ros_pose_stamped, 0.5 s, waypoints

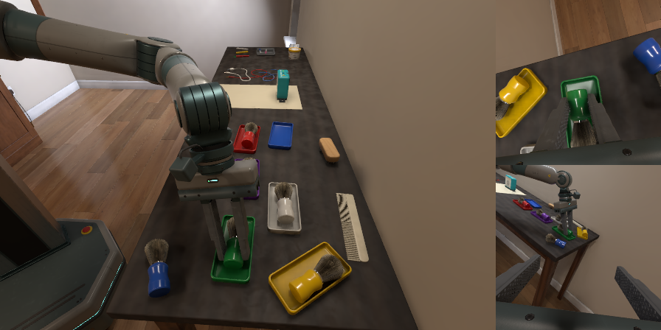R 640 -16 194, 31 90 -31, 94 -25 23, 128. L 741 464 32, 38 -13 -92, -72 -67 -20, 33. Camera 938 327 439, -57 50 -65, 66 75 -1
right_pose: {position: {x: 0.6400, y: -0.0158, z: 0.1943}, orientation: {x: -0.598, y: -0.544, z: -0.516, w: 0.282}}
right_gripper: {position: 0.1280}
left_pose: {position: {x: 0.7414, y: 0.4638, z: 0.0318}, orientation: {x: -0.890, y: 0.409, z: -0.202, w: 0.021}}
left_gripper: {position: 0.0325}

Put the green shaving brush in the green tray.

right_pose: {position: {x: 0.6399, y: -0.0163, z: 0.1946}, orientation: {x: -0.597, y: -0.544, z: -0.517, w: 0.282}}
left_pose: {position: {x: 0.7417, y: 0.4644, z: 0.0286}, orientation: {x: -0.891, y: 0.407, z: -0.202, w: 0.023}}
left_gripper: {position: 0.0476}
